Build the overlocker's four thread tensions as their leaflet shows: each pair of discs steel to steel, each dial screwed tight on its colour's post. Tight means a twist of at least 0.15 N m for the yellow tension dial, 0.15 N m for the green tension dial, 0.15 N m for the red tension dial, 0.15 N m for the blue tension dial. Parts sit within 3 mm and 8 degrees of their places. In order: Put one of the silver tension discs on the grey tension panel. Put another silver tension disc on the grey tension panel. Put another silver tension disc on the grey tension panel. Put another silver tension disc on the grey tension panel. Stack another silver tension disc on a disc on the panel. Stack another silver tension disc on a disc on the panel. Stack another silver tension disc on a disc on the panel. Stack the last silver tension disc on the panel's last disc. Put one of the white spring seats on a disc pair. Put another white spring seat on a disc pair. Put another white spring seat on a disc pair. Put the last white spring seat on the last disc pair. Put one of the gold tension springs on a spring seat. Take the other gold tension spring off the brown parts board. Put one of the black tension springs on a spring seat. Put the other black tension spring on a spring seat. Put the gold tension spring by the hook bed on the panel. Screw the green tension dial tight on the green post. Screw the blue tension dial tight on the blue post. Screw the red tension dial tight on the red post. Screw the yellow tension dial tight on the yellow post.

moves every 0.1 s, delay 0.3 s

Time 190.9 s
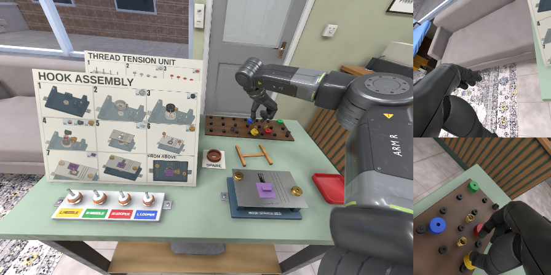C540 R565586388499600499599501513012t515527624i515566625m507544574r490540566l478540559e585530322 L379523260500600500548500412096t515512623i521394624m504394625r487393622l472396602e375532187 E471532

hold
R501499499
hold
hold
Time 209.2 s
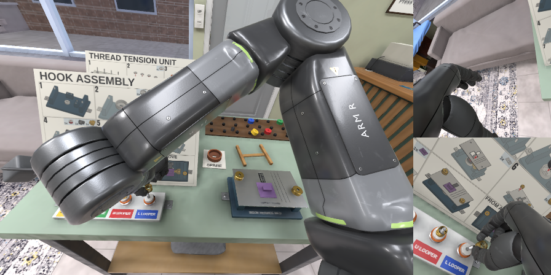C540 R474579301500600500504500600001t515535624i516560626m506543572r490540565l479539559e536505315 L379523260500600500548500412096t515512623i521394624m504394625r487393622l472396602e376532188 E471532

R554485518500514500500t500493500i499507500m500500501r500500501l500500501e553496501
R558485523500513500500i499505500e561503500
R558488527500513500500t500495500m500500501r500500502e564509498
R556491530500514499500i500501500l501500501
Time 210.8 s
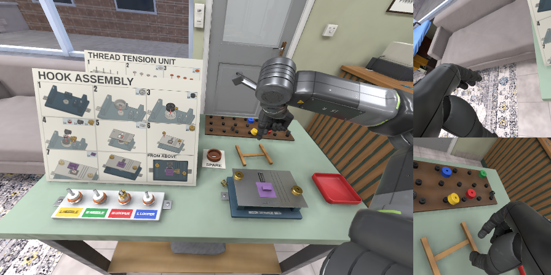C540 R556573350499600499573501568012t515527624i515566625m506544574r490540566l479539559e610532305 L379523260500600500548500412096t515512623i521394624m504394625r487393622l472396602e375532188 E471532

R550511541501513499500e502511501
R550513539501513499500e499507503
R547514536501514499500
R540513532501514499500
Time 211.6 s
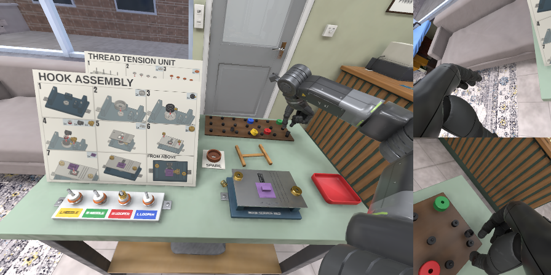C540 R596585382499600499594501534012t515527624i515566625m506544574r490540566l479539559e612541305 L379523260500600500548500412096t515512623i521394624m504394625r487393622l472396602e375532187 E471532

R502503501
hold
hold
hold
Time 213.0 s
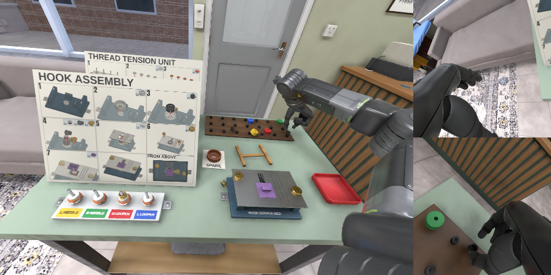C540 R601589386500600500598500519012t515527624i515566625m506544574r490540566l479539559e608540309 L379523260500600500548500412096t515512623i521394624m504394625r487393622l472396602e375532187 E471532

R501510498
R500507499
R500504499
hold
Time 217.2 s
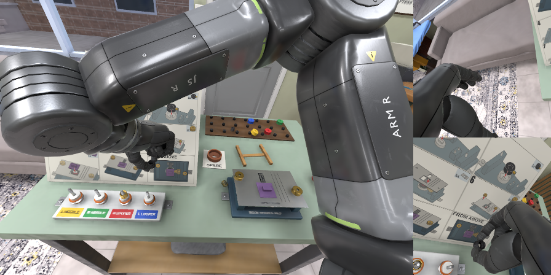C540 R469568306501600500530499595004t515533624i516560625m507544569r490541562l479539556e531499309 L379523260500600500548500412096t515512623i521394624m504394625r487393622l472396602e376532188 E471532

R459517491500488502500e468528503
R470516494500488502500e477532509
R482513497500489501500e487530512
R491510498500490501500e494523511
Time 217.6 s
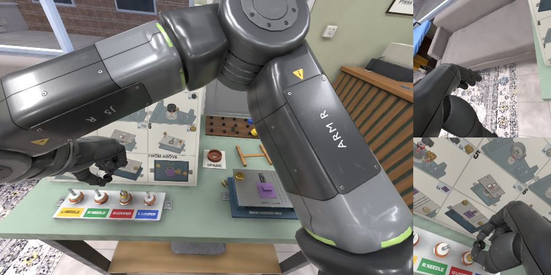C540 R449575302502600500514500599004t515533624i516560625m507544569r490541562l479539556e517505307 L379524260500600500548500412096t515512623i521394624m504394625r487393622l472396602e376532188 E471532

R498505499500494501500e499514508
R501501499
hold
hold
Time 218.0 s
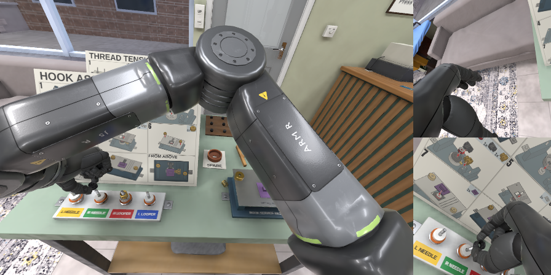C540 R442580300501600500499500600004t515533624i516560625m507544569r490541562l479539556e511516311 L379524260500600500548500412096t515512623i521394624m504394625r487393622l472396602e376532188 E471532

hold
hold
R502499500
hold
R502499500
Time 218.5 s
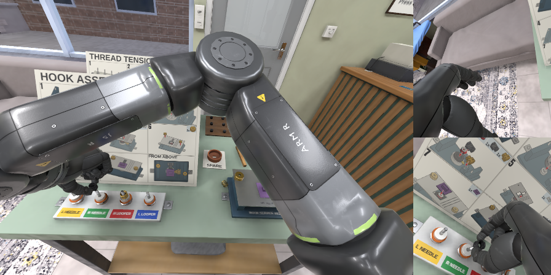C540 R441580301500600500498500600004t515533624i516560625m507544569r490541562l479539556e511518312 L379524260500600500548500412096t515512623i521394624m504394625r487393622l472396602e376532188 E471532

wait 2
R502500499
R502501499t501503500e498508503
R502503499e498512505
R501504500e499511505
R501503500e499507503
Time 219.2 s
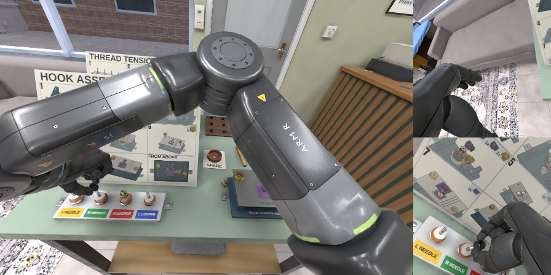C540 R442581300500600500498500600004t515533624i516560625m507544569r490541562l479539556e511519313 L379524260500600500548500412096t515512623i521394624m504394625r487393622l472396602e376532188 E471532

R501503499
R501506499
R501511499
R501511500e498510503
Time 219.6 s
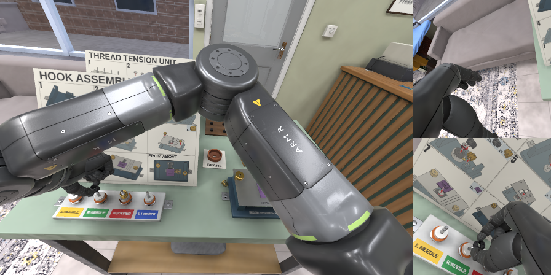C540 R442583300500600500498500600004t516533624i516560625m507544569r490541562l479539556e510522314 L379524260500600500548500412096t515512623i521394624m504394625r487393622l472396602e376532188 E471532

R502509500e499513505
R502506500500500501500e498513504
R501504499e498509502
Re498506501
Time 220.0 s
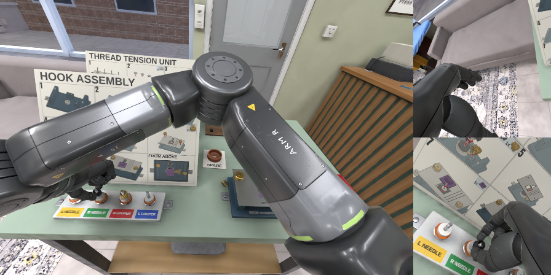C540 R442587300500600500498500600004t516533624i516560625m507544569r490541562l479539556e510526315 L379523260500600500548500412096t515512623i521394624m504394625r487393622l472396602e376532188 E471532

hold
hold
hold
hold
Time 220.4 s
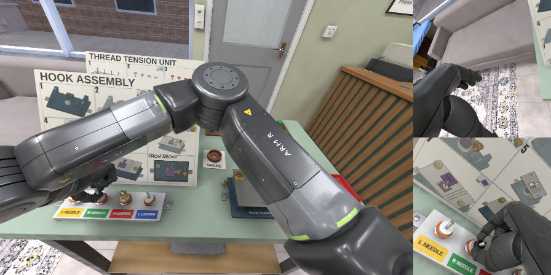C540 R442588300500600500498500600003t516534624i516560625m507544569r490541562l479539556e509529316 L379523260500600500548500412096t515512623i521394624m504394625r487393622l472396602e376532188 E471532

Rt500502500i500499500
Rt500501500i500499500
Rt500499500i500501500
Rt500498500i500502500
Rt500497500i500503500
Rt500497500i500503500
R502498500t500496500i500503500m500500502r500500502l500500501
Rl500500502
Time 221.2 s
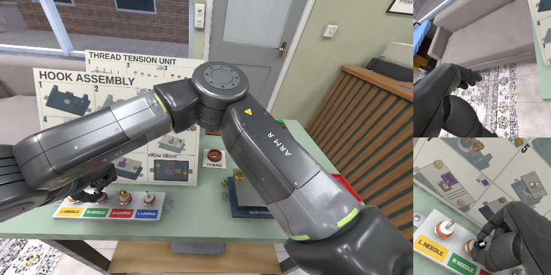C540 R442588300500600500498500600006t516532625i516562625m507544569r490541562l479539556e509529316 L379523260500600500548500412096t515512623i521394624m504394625r487393622l472396602e376532188 E471532

Rm500500502
Ri500501500m500500502r500500502l500500502
Ri499501500m500500502r500500502
Rm500500502
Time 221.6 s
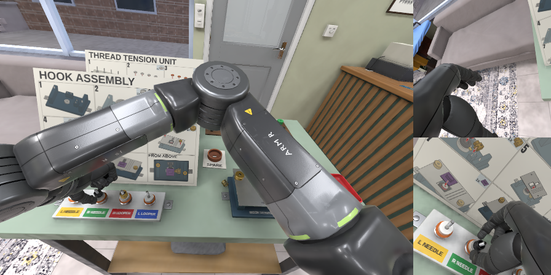C540 R442588300500600500498500600012t515528625i516565625m507544572r490541564l478539558e509528316 L379523260500600500548500412096t515512623i521394624m504394625r487393622l472396602e376532188 E471532

R501498500r500499501l501500501
R501497500
R501495499
R501491499e500492497
R505485500e504482496
R516478500500499500500e515470496
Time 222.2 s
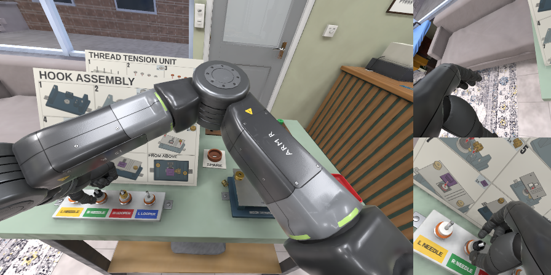C540 R442587300500600500498500600012t515528625i515566625m507544574r490540566l479539559e510528316 L379523260500600500548500412096t515512623i521394624m504394625r487393622l472396602e376532188 E471532

R529472501e527465499
R542469504500499500500e538470504
R550465508500498500500e551466503
R556464511e559469502
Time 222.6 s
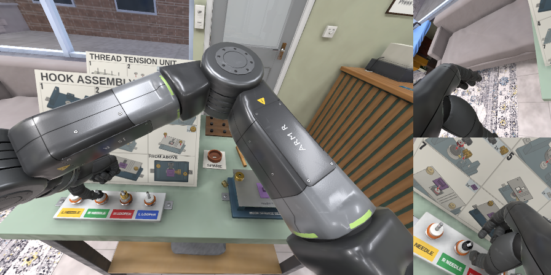C540 R446581301500600500497500600012t515528625i515566625m507544574r490540566l479539559e513521315 L379524260500600500548500412096t515512623i521394624m504394625r487393622l472396602e376532188 E471532

R558463514500498499500e565479504
R558464518e569483499
R557466522500499499500e572487494
R555468526500498499500e570500495
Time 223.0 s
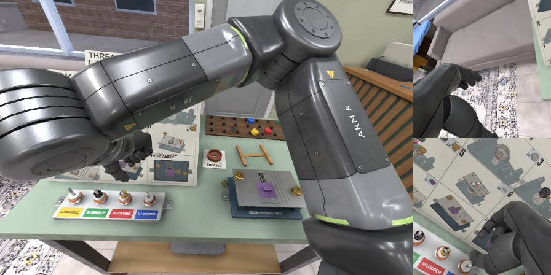C540 R467566304499600500495500600012t515528625i515566625m507544574r490540566l479539559e534507316 L379523260500600500548500412096t515512623i521394624m504394625r487393622l472396602e376532188 E471532

R554469530e567511496
R552470535500499500500e562519495
R549473540500499500500e555523494
R546477546500498499500e546525494
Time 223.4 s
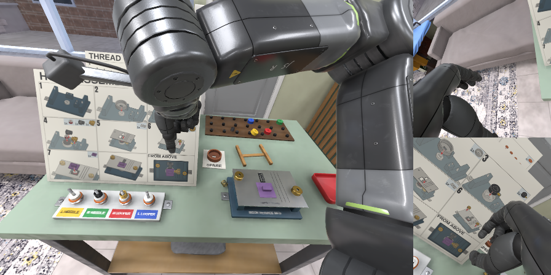C540 R490552314500600500492500600012t515528625i515566625m507544574r490540566l479539559e564503315 L379523260500600500548500412096t515512623i521394624m504394625r487393622l472396602e375532188 E471532

R542481550500498499500e537524495
R537487555e527522497
R531494560501499500500e518519499
R524502563501498500500
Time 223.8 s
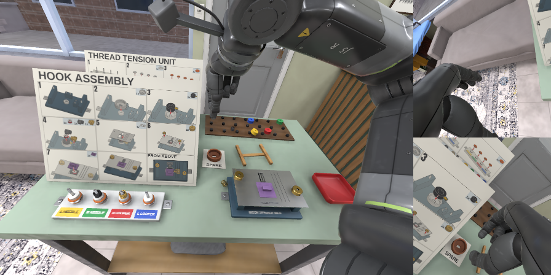C540 R513541335499600499490501599012t515528625i515566625m507544574r490540566l479539559e592515312 L379523260500600500548500412096t515512623i521394624m504394625r487393622l472396602e375532188 E471532

R516510564501498500500
R506519564
R498528561501499499500
R491537556501498500500
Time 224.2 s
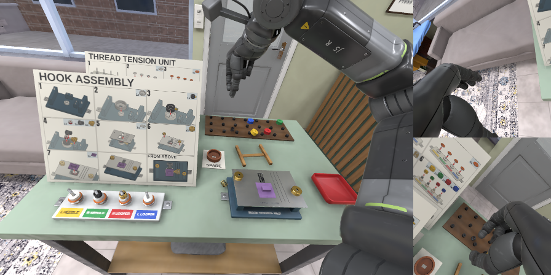C540 R523541362499600499487501599012t515528625i515566625m507544574r490540566l479539559e596523313 L379524260500600500548500412096t515512623i521394624m504394625r487393622l472396602e375532188 E471532

R486544549501498500500
R481550542502498500500
R478553534
R478554525501498501500
